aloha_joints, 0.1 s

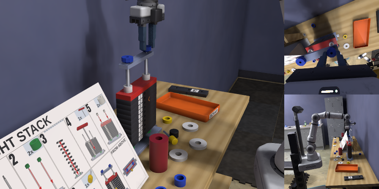R joints 17 12 88 0 80 -168, 529 -142 1143, 1 0 -100, -49 -87 0, 31. Torso joints 439. Camera 347 801 1378, 19 -90 -39, -98 -21 0
[0.295, 0.201, 1.544, 0.002, 1.390, -2.924, 0.28, 0.439]

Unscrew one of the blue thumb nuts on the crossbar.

[0.295, 0.200, 1.544, 0.002, 1.391, -2.924, 0.38, 0.439]
